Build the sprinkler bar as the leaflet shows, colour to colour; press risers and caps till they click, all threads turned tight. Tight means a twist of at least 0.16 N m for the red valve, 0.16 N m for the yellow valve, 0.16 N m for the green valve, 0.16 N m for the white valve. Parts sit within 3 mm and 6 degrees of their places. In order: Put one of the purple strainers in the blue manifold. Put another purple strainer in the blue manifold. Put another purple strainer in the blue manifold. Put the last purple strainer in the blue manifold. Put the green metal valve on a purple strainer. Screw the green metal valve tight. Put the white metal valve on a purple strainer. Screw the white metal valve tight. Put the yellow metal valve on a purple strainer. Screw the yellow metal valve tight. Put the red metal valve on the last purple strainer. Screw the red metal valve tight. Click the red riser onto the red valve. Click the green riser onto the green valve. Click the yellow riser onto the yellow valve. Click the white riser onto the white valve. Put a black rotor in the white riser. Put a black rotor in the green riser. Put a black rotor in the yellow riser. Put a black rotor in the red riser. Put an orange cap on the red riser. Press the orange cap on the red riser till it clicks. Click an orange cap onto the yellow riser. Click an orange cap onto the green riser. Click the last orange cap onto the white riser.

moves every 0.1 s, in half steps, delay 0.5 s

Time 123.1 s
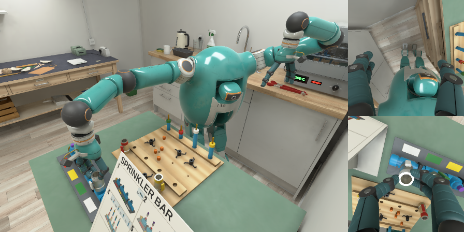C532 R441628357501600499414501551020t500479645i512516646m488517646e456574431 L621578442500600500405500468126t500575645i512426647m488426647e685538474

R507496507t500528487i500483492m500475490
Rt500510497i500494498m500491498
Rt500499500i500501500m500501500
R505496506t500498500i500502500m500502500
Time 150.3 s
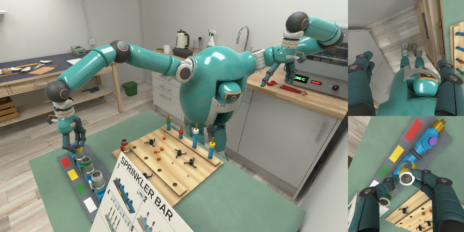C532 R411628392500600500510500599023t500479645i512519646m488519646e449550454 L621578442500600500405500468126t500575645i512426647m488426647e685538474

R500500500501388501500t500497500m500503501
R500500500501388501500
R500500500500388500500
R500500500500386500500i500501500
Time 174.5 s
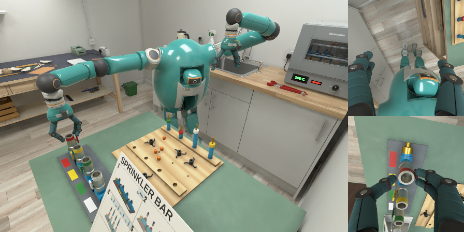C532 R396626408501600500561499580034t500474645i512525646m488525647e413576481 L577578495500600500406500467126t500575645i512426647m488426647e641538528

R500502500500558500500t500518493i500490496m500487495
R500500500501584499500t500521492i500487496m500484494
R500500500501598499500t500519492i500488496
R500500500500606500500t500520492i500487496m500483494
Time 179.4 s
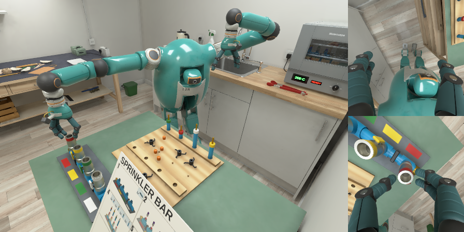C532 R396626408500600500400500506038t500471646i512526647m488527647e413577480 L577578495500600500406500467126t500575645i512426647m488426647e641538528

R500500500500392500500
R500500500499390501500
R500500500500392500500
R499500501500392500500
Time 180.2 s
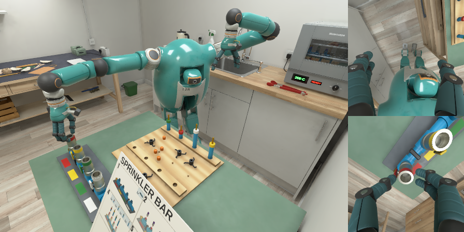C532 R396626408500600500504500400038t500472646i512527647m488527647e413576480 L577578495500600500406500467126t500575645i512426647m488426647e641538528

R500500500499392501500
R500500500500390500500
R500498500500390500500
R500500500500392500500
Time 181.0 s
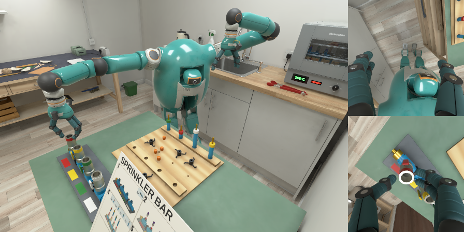C532 R396626408500600500597500522038t500472646i512527647m488527647e413575481 L577578495500600500406500467126t500575645i512426647m488426647e641538528

R500502500500486500500
hold
hold
R500502500t500506500i500495500m500495500
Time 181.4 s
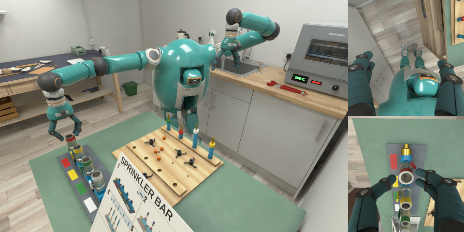C532 R396626408500600500560500580038t500472646i512527647m488527647e413576481 L577578495500600500406500467126t500575645i512426647m488426647e641538528

R501504499
Rt500506500i500495500m500495500
Rt500505500i500495500m500495500
Rt500503499i500498500m500498500
R501500501500504500500t500509497i500494498m500494498
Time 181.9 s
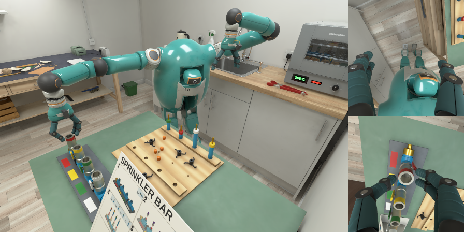C532 R396626408500600500555500583036t500473646i512526647m488526647e413576481 L577578495500600500406500467126t500575645i512426647m488426647e641538528

R501500501500530500500t500516493i500489496m500489496
R499500501500560500500t500521491i500486495m500486495
R500498503500584500500
R501498501500600500500t500521491i500485495m500486495
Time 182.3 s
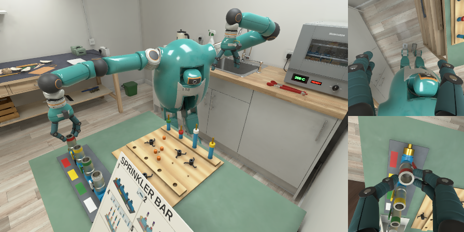C532 R396627408500600500555500583026t500478646i512521647m488521647e413576481 L577578495500600500406500467126t500575645i512426647m488426647e641538528

R501498501500608500500i500486495e500494500
R501498501500610500500
R501498501500608500500
R501498501500608500500
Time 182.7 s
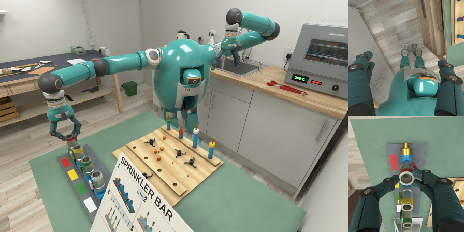C532 R396627408500600500584501555021t500480645i512519646m488518646e412576481 L577578495500600500406500467126t500575645i512426647m488426647e641538528

R503498500500608500500
R503498500499610499500
R501498499499610499500
R501498499500608500500
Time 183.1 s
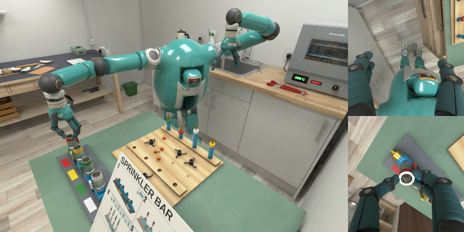C532 R396627408499600500599501486021t500480645i512519646m488518646e412576481 L577578495500600500406500467126t500575645i512426647m488426647e641538528

R501498499500608500500e502494496
R501498499500608500500
R501498499500608500500
R499498499500608500500
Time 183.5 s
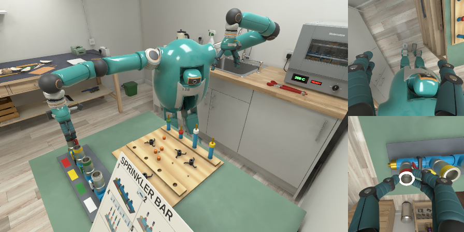C532 R396627408500600500548500412021t500480645i512519646m488518646e413577481 L577578495500600500406500467126t500575645i512426647m488426647e641538528

R499498499500610500500
R499498499500610500500
R499498499500610500500
R499498499500608500500
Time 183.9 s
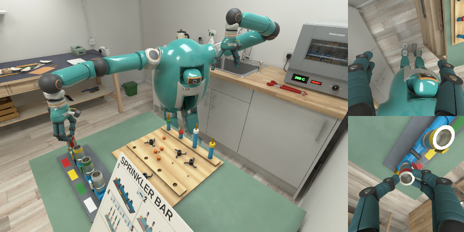C532 R396627408500600501479500402021t500480645i512519646m488518646e413576481 L577578496500600500406500467126t500575645i512426647m488426647e641538528

R499498499500608500500e500494500
R497498500500608500500
R497498500500610500500
R497498500500608500500
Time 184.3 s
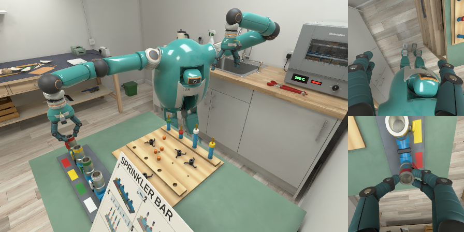C532 R396627408500600501409501459021t500480645i512518646m488518646e413577480 L577578495500600500406500467126t500575645i512426647m488426647e641538528

R499498501500608500500
R499498501500606500500
R499498501500594500500
R499498501500574500500
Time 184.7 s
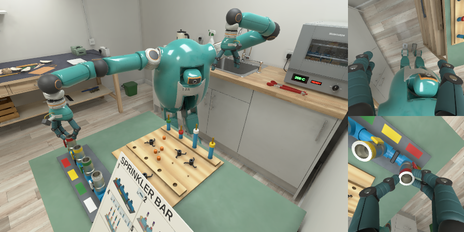C532 R396627408501600500408501539021t500480645i512519646m488518646e413577480 L577578495500600500406500467126t500575645i512426647m488426647e641538528

R499498501500542500500
hold
R499498501500502500500
hold
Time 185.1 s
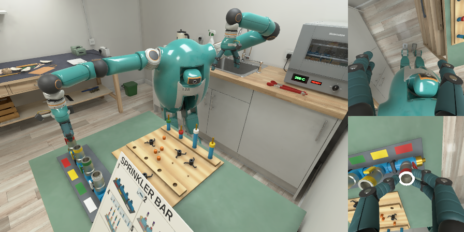C532 R396627408501600500461501592021t500480645i512519646m488518646e413577481 L577578495500600500406500467126t500575645i512426647m488426647e641538528

Rt500516494i500489496m500489496
R500496503t500505498i500496499m500496499
R500494503t500499500i500501500m500501500
R499492501t500498500i500502500m500502500
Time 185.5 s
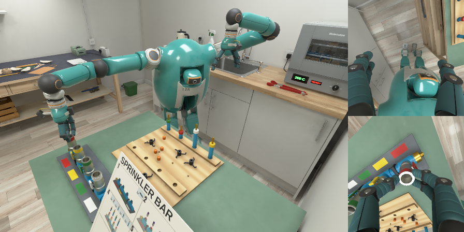C532 R396627408501600499479501598021t500480645i512518646m488518646e413577481 L577578495500600500406500467126t500575645i512426647m488426647e641538528

R500492500500494500500t500498500i500504500m500504500
R500496500500470500500t500497500i500505500m500504500
R500500500500442500500t500495499i500506500m500506500
R500502500500416500500t500496500
R500500500500398500500t500498500e501494499
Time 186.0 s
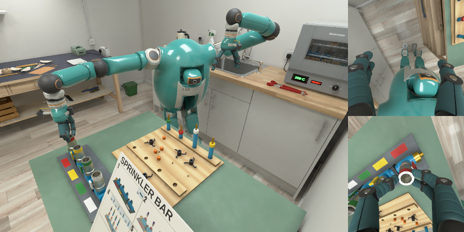C532 R396627408501600500479501598025t500477645i512519646m488519646e412577481 L577578495500600500406500467126t500575645i512426647m488426647e641538528

R501500501500392500500m500502501
R500500500500392500500
R500500500500392500500
R500500500499392501500i500501501
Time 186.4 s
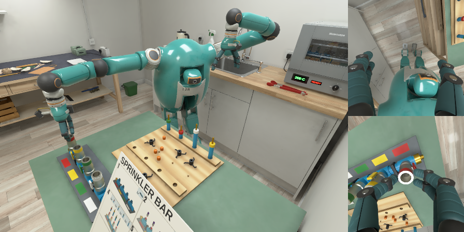C532 R396626408501600500450501587034t500473645i512525646m488524646e413577480 L577578495500600500406500467126t500575645i512426647m488426647e641538528

R500500500499390501500
R500500500500390500500
R501500499500392500500
R501500499500392500500
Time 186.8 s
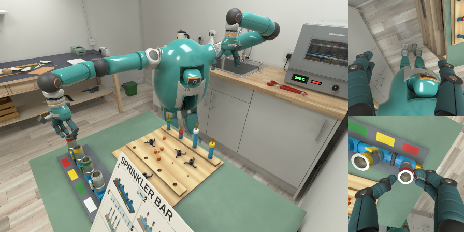C532 R396626408501600501406500534037t500472645i512526646m488527647e413576480 L577578495500600500406500467126t500575645i512426647m488426647e641538528

R500500500500392500500e500492500
R500500500500392500500
R499498501500390500500
R500500500500392500500
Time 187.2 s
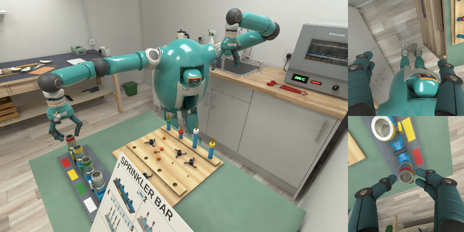C532 R396626408500600501417500445038t500472645i512527647m488527647e413577480 L577578495500600500406500467126t500575645i512426647m488426647e641538528

R500500500500392500500
R500500500500392500500
R500500500500392500500
R500500500500392500500
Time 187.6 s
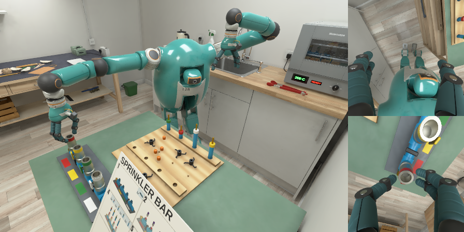C532 R396626408500600500484500401038t500472645i512527647m488527647e413576480 L577578495500600500406500467126t500575645i512426647m488426647e641538528

R500500500500392500500
R500500500500390500500
R500500500500392500500e499492501
R500500500499392501500
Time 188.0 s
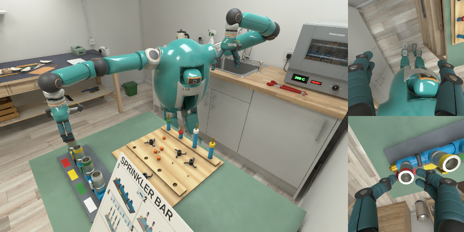C532 R396626408499600500562501421038t500472645i512527647m488527647e413576480 L577578495500600500406500467126t500575645i512426647m488426647e641538528

R500498500497392500500
R500498500500394500500
R500502500500408500500
R500504500500426500500
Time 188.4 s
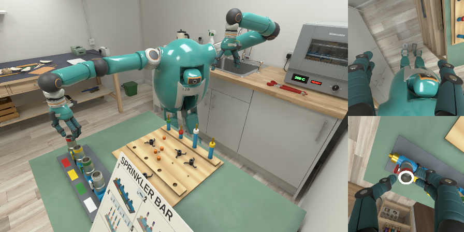C532 R396626408500600500600500492038t500472645i512527647m488527647e413576481 L577578495500600500406500467126t500575645i512426647m488426647e641538528

R500504500500458500500
hold
R500500500500498500500
hold
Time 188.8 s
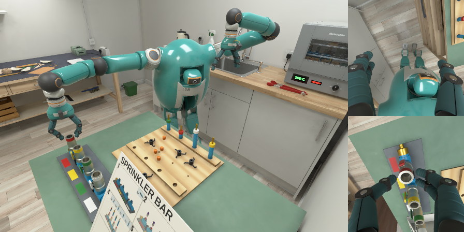C532 R396626408500600499575501566038t500472645i512527647m488527647e412575481 L577578496500600500406500467126t500575645i512426647m488426647e641538528

hold
R500502500
R497504500t500504501i500495500m500495500
Ri500494500m500494500
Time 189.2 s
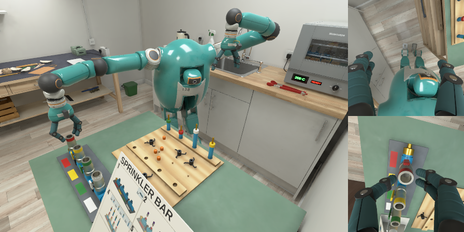C532 R396627408500600499555500583038t500472645i512527647m488527647e412576481 L577578495500600500406500467126t500575645i512426647m488426647e641538528

Rt500505500i500494500m500494500
Rt500506500i500494500m500494500
Rt500506500i500494500m500494500
Rt500501500i500494500m500497500
Rt500508497i500495498m500494498
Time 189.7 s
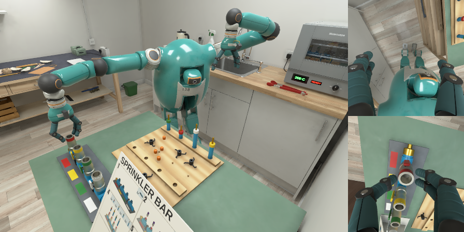C532 R396627408500600499556500583032t500475646i512524647m488524647e412576481 L577578495500600500406500467126t500575645i512426647m488426647e641538528

Rt500522490i500484493m500483493
Rt500535481i500475488m500474488
Rt500538478i500473487m500471486
R501498501500506500500t500536479
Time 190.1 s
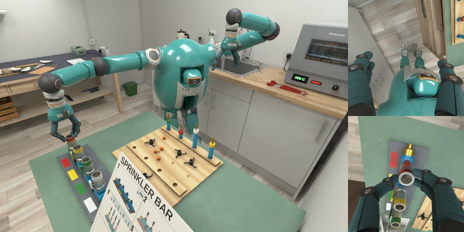C532 R396627408500600499556500583025t500477647i512519647m488520648e412576481 L577578495500600500406500467126t500575645i512426647m488426647e641538528

R501498501500530500500
R501498501500560500500
R501498501500586500500t500535480
R501498501500602500500
R500498500501608499500
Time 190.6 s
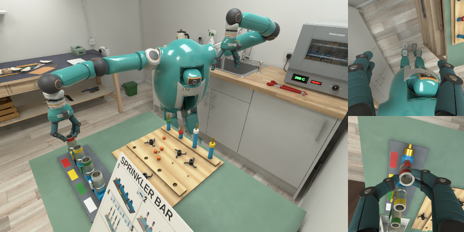C532 R396627408500600499556500583021t500480645i512517646m488518646e412576481 L577578495500600500406500467126t500575645i512426647m488426647e641538528

R500498500501612499500e504494499
R501498499501612501500
R501498499501610501500
R501498499500610500500
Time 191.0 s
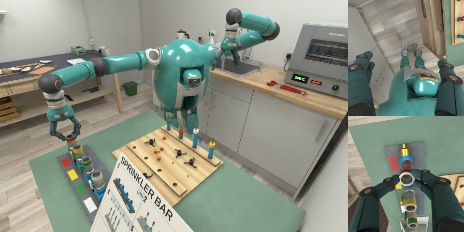C532 R396627408500600499584500554021t500480645i512517646m488518646e412576481 L577578495500600500406500467126t500575645i512426647m488426647e641538528

R499498499500610500500
R499498499500612500500
R499498499500612500500
R497498497500610500500
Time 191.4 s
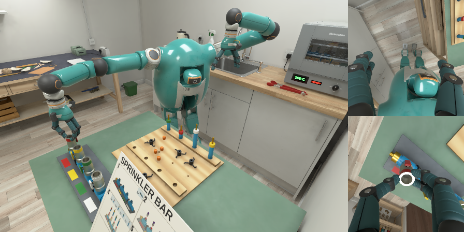C532 R396627408500600501593500464020t500480645i512517646m488518646e413576481 L577578496500600500406500467126t500575645i512426647m488426647e641538529

R497498497501612501500
R496498498501612501500
R496498498500610500500e499492501
R496498498500610500500
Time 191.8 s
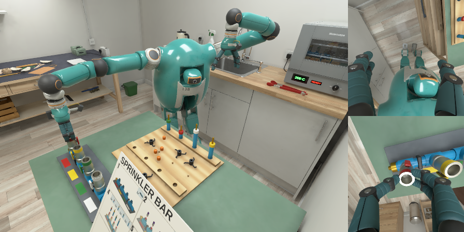C532 R396627408500600500535500406020t500480645i512517646m488518646e413577481 L577578496500600500406500467126t500575645i512426647m488426647e641538529

R496498501500612500500
R496498501500612500500
R496498501501612501500
R496498501501612501500
